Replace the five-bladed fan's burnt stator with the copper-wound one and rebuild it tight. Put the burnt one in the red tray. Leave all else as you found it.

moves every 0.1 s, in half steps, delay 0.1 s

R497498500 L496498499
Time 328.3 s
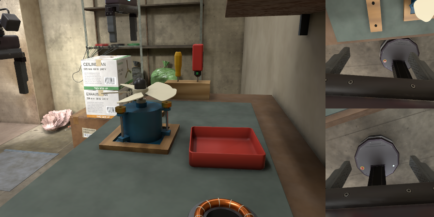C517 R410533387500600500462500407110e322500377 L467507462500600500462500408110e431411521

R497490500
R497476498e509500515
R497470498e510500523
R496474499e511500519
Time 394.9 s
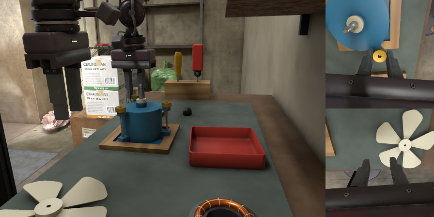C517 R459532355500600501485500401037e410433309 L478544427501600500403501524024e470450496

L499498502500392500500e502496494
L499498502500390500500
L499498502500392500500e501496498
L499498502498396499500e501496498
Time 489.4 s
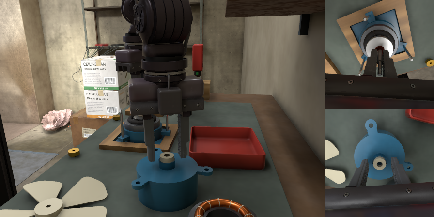C517 R499549351500600500598500518041e438437334 L483541411500600500441500420009e473442478

R481470556513526500540 L499428517e507462526
R478476570514528501540 L506442535e507460531
R476482576514530501540 L512458563e506452548
R478486577516530500534 L516468586e499462576
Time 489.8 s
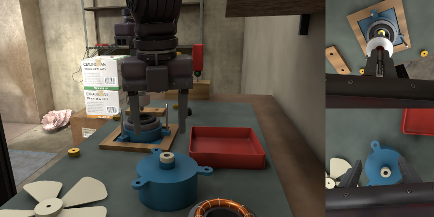C517 R495541364500599511600500497082e435435330 L484525416500600500440500420009e475429487

R478486577517530498500 L516476599e492478588
R479484575517530498500 L516482599e487482581
R476490576515530497500 L516488599e483486580
R479492575515530494500 L517490598e475492577
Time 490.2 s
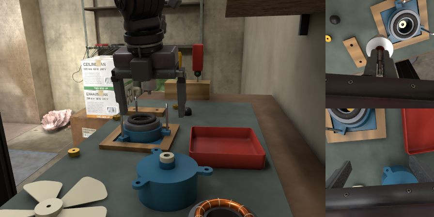C517 R491539379505598521597500477108e432438327 L488521435500600500441500420009e473426502

R477494571517530495500 L516492599e471492576
R482492572516530492500 L517490595e468488569
R479498572515530494500 L515496588e470492558
R480498571513530493500 L512496578
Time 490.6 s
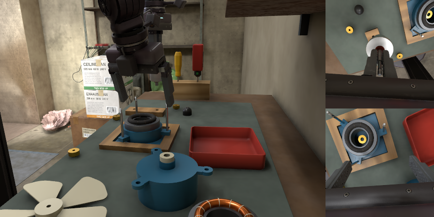C517 R487538398517594530588500452108e428445325 L493520459500600499441500420009e465423524

R482502565512528491500 L508496557
R484512556512524491500 L503498538
R490524535508516493500 L502496517
R493538512504508498500
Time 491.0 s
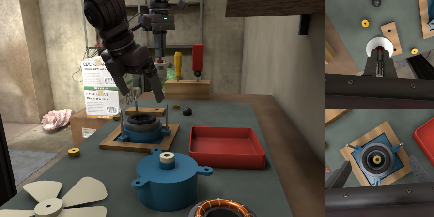C517 R484540411529590534576500435108e427452327 L495520471500600500441500420009e461423530

R496546502501504498500e502520514
R497548500e503518515
R496544499e502520514
R497538498e500518513
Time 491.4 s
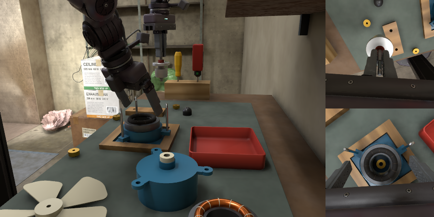C517 R484549412530589533574500433108e427455329 L496520470500600500441500420009e461423530

R496528499
R498516499501500498460
R500508497501500498460
R497504498500500500460
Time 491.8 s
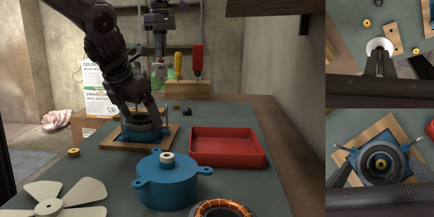C517 R484556412531589534574500433108e427458331 L495520471500600500441500420009e461423530

R496500499500500500460
R496498499500500500460
R496498499500500500490
R496498499500500500490
R496498499500500500490
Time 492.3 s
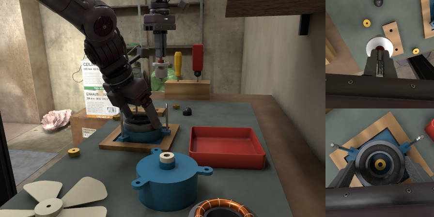C517 R484556412531589534574500433091e427458331 L495520470500600500441500420009e461423530

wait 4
R497496500500510500500
R497494500500520500500
R499490502502526501500
R499488502503524500500
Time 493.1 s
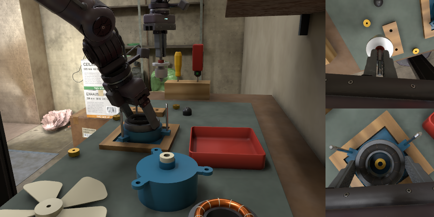C517 R483556412533589530567500426090e426460332 L495520470500600500441500420009e461423530

R500486503501506498500
R499484504501482498500
R498482503501468498500
R498480503501464498500e514476498
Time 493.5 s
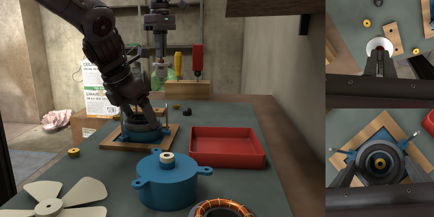C517 R484556412531590532572500431090e426459331 L496520470500600500441500420009e461423530

R498480503502464497500e516474500
R496480505502466497500
R496480502504476498500
hold
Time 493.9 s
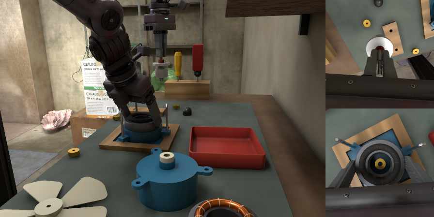C517 R483555412523590538585500447090e429456332 L496520470500600500441500420009e461423530

hold
R498484503501510498500
R499484502501526498500
R500484500504534498500
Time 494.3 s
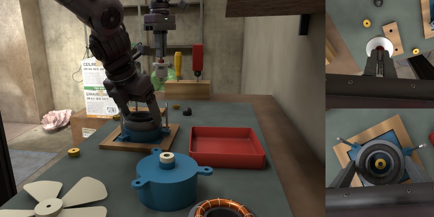C517 R483555412526590535581499442090e428456332 L496520470500600500441500420009e460423530

R500486500504538498500
R500486500504540498500
R500488500504534498500
R499488502504510498500e501496498
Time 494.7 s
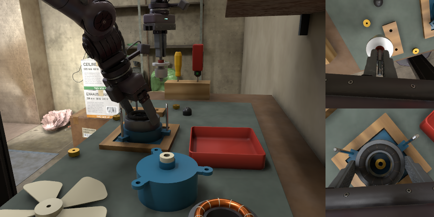C517 R484554412533590529566500425090e426459331 L495520470500600500441500420009e461423530

R499488502503484500500
R497486500503470500500
R493486502502466497500
R494488501502464497500
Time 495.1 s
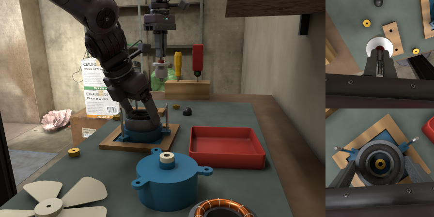C517 R484553412529590534577500436090e428456331 L496520470500600500441500420009e461423530

R494488501503466500500
R494490501503480500500
R496492499501494498500
hold
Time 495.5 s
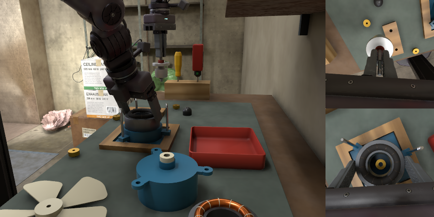C517 R484553413523589539586500449090e429455331 L496520470500600500441500420009e461423530

hold
R497490500501514498500
R498490499501528498500
R498488499503534500500
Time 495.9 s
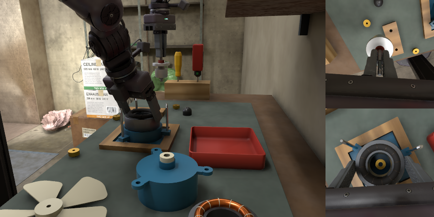C517 R484553413527590536581500441090e428456331 L496520470500600500441500420009e461423530

R498488499503536500500e494506498
R497490498501536498500
R497494495500530500500
R495492496500504500500
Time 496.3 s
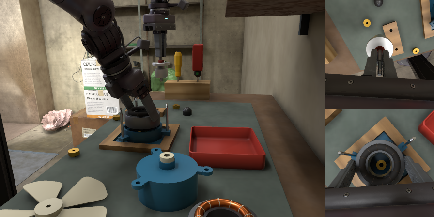C517 R484551413535589528563500422090e426458331 L495520471500600500441500420009e461423530

R494492498500478500500
R495492496501470498500
R495492496501468498500
R497490498500468500500
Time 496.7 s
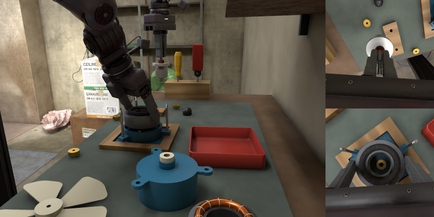C517 R484551413529589535578500437090e427456330 L496520470500600500441500420009e461423530

R496488499500470500500
R494492501500482500500
R497488498500494497500
hold
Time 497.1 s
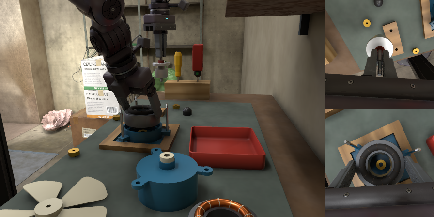C517 R484550413523589539586500449090e428454330 L496520470500600500441500420009e461423530

R495492496
hold
hold
R497496498
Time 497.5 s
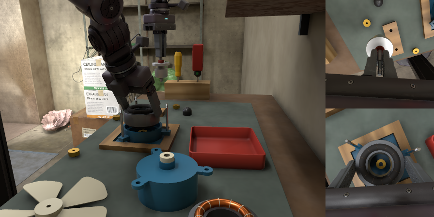C517 R483550413523589539586500449090e428454330 L495520470500600500441500420009e461423530

R498496496e506498505
Re508494503
hold
hold
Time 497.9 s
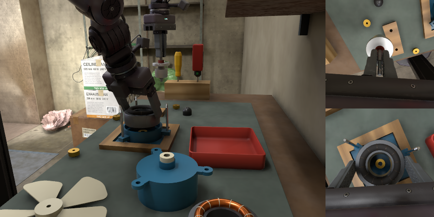C517 R484550412523589539586500449090e429453330 L495520470500600500441500420009e461423530

hold
R497476498501506498500
R497456498503512500500
R500434497502520501500
R498422496500524500500
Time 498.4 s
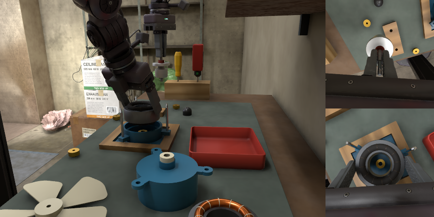C517 R484546412525589538583500445090e428452328 L496520470500600500441500420009e461423530

R505426497501524498500
R519440489501522498500e507478498
R543460478500524500500e513480505
R568476465500528500500e516490512
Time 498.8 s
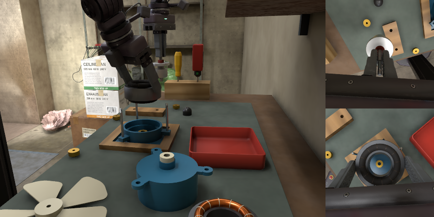C517 R487531410532589532571500429090e428446326 L495520470500600500441500420009e461423530

R583492456501530498500e518498519
R587500454501532498500e520502526
R584510454501534498500e522508533
R584516454501534498500e526510538
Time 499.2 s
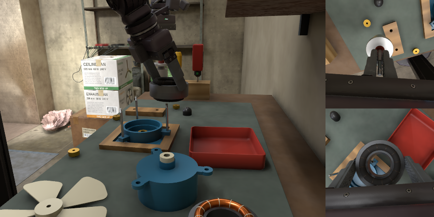C517 R506531401538589523552500414090e432447331 L496520470500600500441500420009e461423530

R581522455501534498500
R577528456500534497500
R565536462498530499500
R552536470500526500500
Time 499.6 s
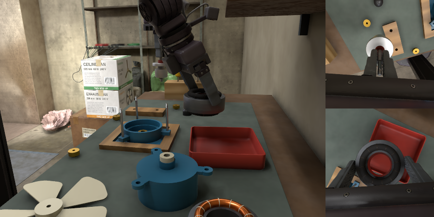C517 R525539391543589513528500404090e438451341 L496520470500600500441500420009e461423530

R530532481501520498500
R511524489500512497500
R499510494498506499500
hold
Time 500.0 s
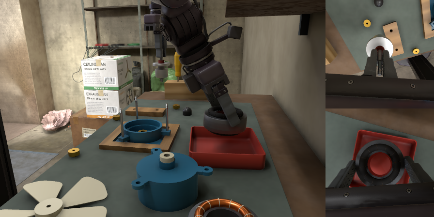C517 R532547388545589507515500401090e439455348 L496520471500600500441500420009e460423530

R496492499
hold
R496496499501500498500
R496508499
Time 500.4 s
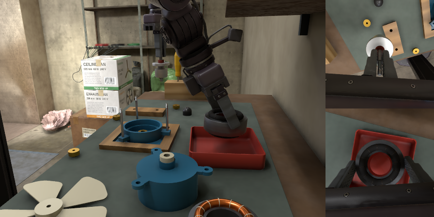C517 R532547388545589506514500401090e439455348 L496520470500600500441500420009e460423530

R496522499
R494528501
R493528499
R494520498
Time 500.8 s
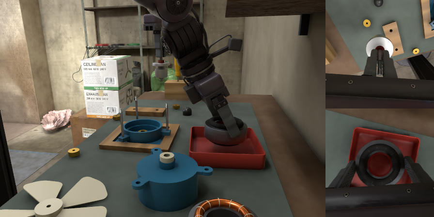C517 R532554388545589507514500401090e439458352 L496520470500600500441500420009e460423530

R496510499
R494506498
R496508499501500498514
R497504498
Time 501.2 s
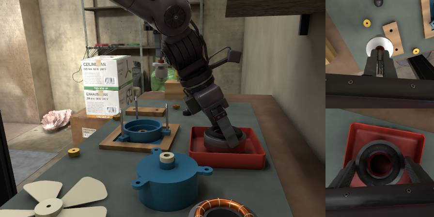C517 R532558388545589507514500401090e439460354 L496520470500600500441500420009e461423530

hold
R493502499499500502500
hold
hold
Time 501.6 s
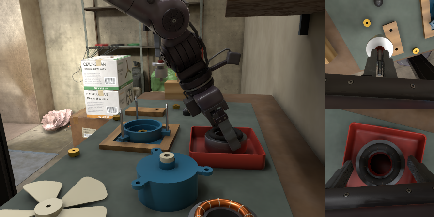C517 R532558388545589507514500401104e439461355 L495520470500600500441500420009e461423530

hold
hold
R495496496
hold
hold
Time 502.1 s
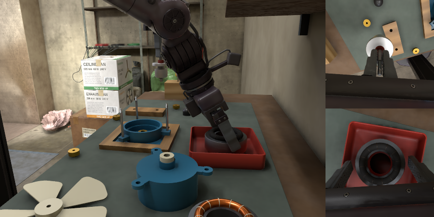C517 R532558388545589507514500401104e439460355 L495520470500600500441500420009e461423530

hold
hold
hold
R493496499
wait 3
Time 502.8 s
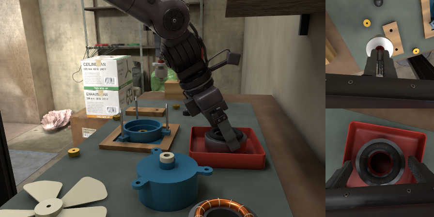C517 R532558388545589507514500401104e439460355 L495520471500600500441500420009e461423530

R497476498e505484497
R495456496500500500504e506474482
R494454485500502500500
R488466473500504503500
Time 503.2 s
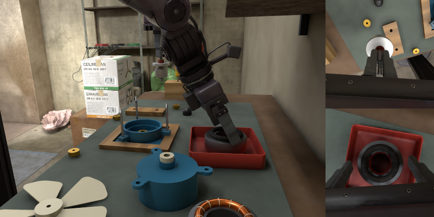C517 R532554388545589506514500401104e440457352 L496520471500600500441500420009e461423530

R485476448500508503500
R481484424500510503500
R478492409499512504500
R477496403499514504500e483490464
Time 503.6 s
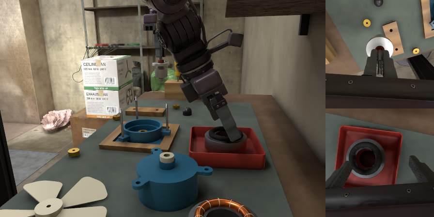C517 R529548377544590504509500400108e437455342 L495520471500600500441500420009e461423530

R477500403501514506500e485490468
R477500403501514506500e484492472
R476502405499514504500e484496475
R476504405499514504500e486496479
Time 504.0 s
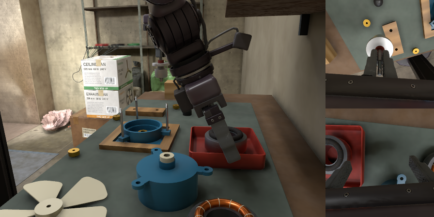C517 R525548355540592499498500400108e431453333 L495520470500600500441500420009e461423530

R476506405501514506500
R477504406502514504500
R478504414500514503500
R481504427500512503500
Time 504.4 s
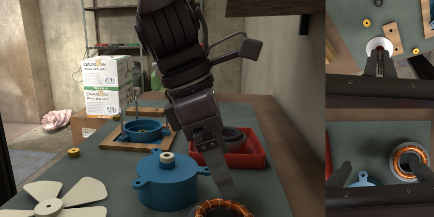C517 R519550332536593495486500401108e426452326 L495520470500600500441500420009e461423530

R485504448500508503500
R489502466500506503500
R494498482
hold
